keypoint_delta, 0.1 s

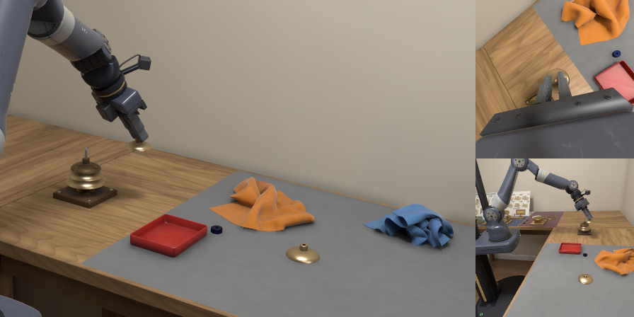R -176 440 1452, 40 83 40, 70 0 -72, 15. Base. Camera 1403, 2 31 95, 100 -8 0

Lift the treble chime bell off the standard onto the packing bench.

R514548498513500487492499507 B500500500
